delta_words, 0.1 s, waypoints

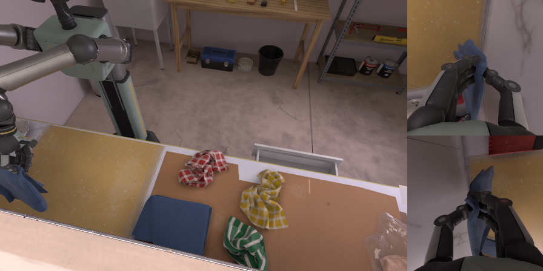R -879 806 513, -8 93 -35, 20 36 91, 6, tips 0 -11 144, 23 2 145, 0 13 147, -23 7 146. L -660 802 468, -8 93 -35, -20 -36 -91, 6, tips 0 19 144, 23 1 146, 0 -5 148, -23 -2 145. Base. Camera 1979, 0 79 61, 100 -1 0

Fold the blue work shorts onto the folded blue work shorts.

R left 4 up 1 near 12 tipnear 2 tipleft 1 close 6t500521488i500493496m500486495r500489495 L left 2 near 13 tipnear 2 tipleft 1 close 6t500476489i500511494m500516492r500510495 B500500500
